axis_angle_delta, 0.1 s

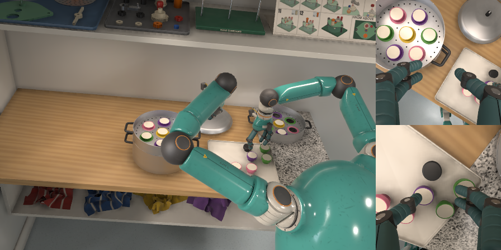R 475 -67 67, 0 -2 -100, 10 -99 2, 54, tips 0 -36 145, 12 35 147, -12 35 147. L 526 199 239, 42 -1 -91, -2 -100 0, 53, tips 0 36 145, 12 -34 146, -12 -34 147. Base. Camera -405 895 1097, 65 -45 -61, -50 -86 10

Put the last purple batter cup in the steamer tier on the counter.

right position: -1.3 2.9 -0.7; rotation: 0.13 -0.01 0.99 3.7; gripper: 5.4; thumb: 0.0 0.0 0.0; index: 0.0 0.1 0.0; middle: 0.0 0.0 0.0
left position: 0.0 0.0 0.0; gripper: 5.3; thumb: 0.0 0.0 0.0; index: 0.0 0.0 0.0; middle: 0.0 0.0 0.0
base: 0.0 0.0 0.0
